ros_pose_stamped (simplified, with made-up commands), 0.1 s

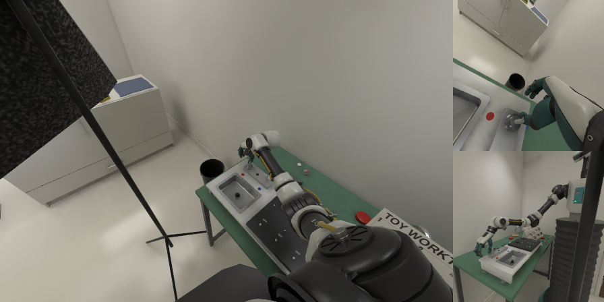R 550 -444 909, 1 0 -100, 100 8 1, 40, tips 14 24 124, 24 79 125, 7 79 125, -10 40 66, -21 39 59. Base. Head -30 44. Camera 65 -46 1568, 62 -36 -70, -50 -87 0
pose: {position: {x: 0.5496, y: -0.4438, z: 0.9094}, orientation: {x: 0.678, y: 0.735, z: 0.003, w: 0.002}}
gripper: {position: 0.0401}
thumb: {thumb_x: 0.0144, thumb_y: 0.0241, thumb_z: 0.1237}
index: {index_x: 0.0236, index_y: 0.0795, index_z: 0.1251}
middle: {middle_x: 0.0067, middle_y: 0.0790, middle_z: 0.1249}
ring: {ring_x: -0.0096, ring_y: 0.0403, ring_z: 0.0661}
little: {little_x: -0.0212, little_y: 0.0387, little_z: 0.0592}
base: {forward: 0.0000, left: 0.0000, turn_left: 0.000}
head: {pan: -0.525, tilt: 0.767}

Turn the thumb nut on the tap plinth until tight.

pose: {position: {x: 0.5302, y: -0.4407, z: 0.9082}, orientation: {x: 0.619, y: 0.786, z: -0.001, w: 0.002}}
gripper: {position: 0.0475}
thumb: {thumb_x: 0.0104, thumb_y: 0.0161, thumb_z: 0.1237}
index: {index_x: 0.0237, index_y: 0.0791, index_z: 0.1251}
middle: {middle_x: 0.0066, middle_y: 0.0786, middle_z: 0.1249}
ring: {ring_x: -0.0097, ring_y: 0.0395, ring_z: 0.0655}
little: {little_x: -0.0205, little_y: 0.0389, little_z: 0.0584}
base: {forward: -0.0001, left: -0.0002, turn_left: 0.000}
head: {pan: -0.523, tilt: 0.767}
